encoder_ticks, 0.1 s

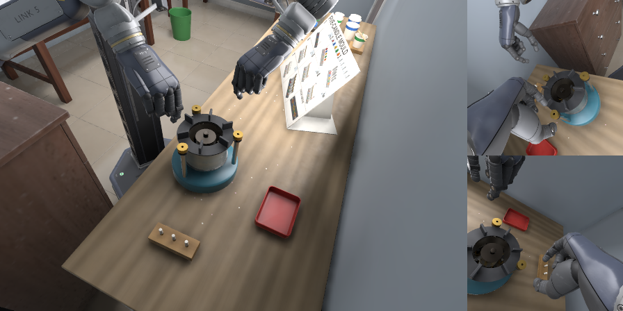R joints 39 84 -68 114 63 -92 53, 464 -92 275, -1 0 -100, 97 26 -1, 20, tips 15 22 125, 15 71 125, 6 43 74, -10 40 66, -21 39 60. L joints 38 86 -68 78 111 -89 -52, 495 113 275, -1 0 -100, 8 100 0, 21, tips 15 -22 124, 15 -72 125, 6 -44 74, -10 -40 66, -21 -39 60. Torso joints 588. Base. Camera 865 -245 649, -47 43 -77, 58 81 10
2488,3008,1277,3346,2760,1006,2653,20,15,22,125,15,71,125,6,43,74,-10,40,66,-21,39,60,2482,3022,1273,2935,3311,1038,1454,21,15,-22,124,15,-72,125,6,-44,74,-10,-40,66,-21,-39,60,588,0,0,2048

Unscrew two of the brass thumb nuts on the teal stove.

2489,3009,1279,3351,2761,1004,2657,21,15,21,125,15,72,126,6,43,74,-10,41,65,-21,39,60,2485,3022,1274,2942,3311,1039,1458,21,15,-22,125,15,-72,125,6,-44,74,-10,-40,66,-21,-39,60,588,22,7,2028
